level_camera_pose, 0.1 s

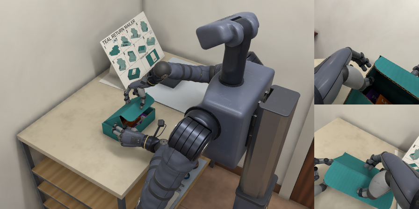R -99 1002 1224, -14 97 -21, -83 0 56, 56, tips 15 11 124, 24 81 125, 7 82 125, -10 40 66, -22 39 59. L -160 1060 1137, -55 22 81, 81 38 44, 23, tips 15 -27 125, 24 -66 125, 6 -63 125, -10 -41 60, -22 -40 54. Base. Camera 1980, 0 64 77, 100 0 0
R475751556486597479417500556056t500500500i500500500m500500500r500500500l500500500 L460765534445522581581538544023t500500500i500500500m500500500r500500500l500500500 B500500500

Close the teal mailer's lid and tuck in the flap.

R475751556486597479417500556054t500502501m500500499 Lm500498500r500500504l500500503
